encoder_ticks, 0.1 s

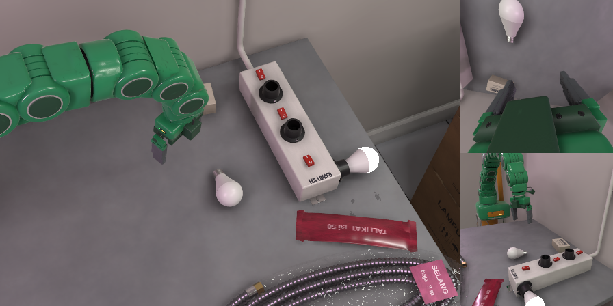R joints -3 19 1 10 6 28 62, 811 58 920, -5 12 -99, -88 -47 -1, 94. Camera 561 -726 2169, 23 48 -84, 92 -39 3
2011,2267,2063,2167,2112,2363,2755,94

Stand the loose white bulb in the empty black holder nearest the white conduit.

2016,2294,2079,2137,2110,2374,2842,94
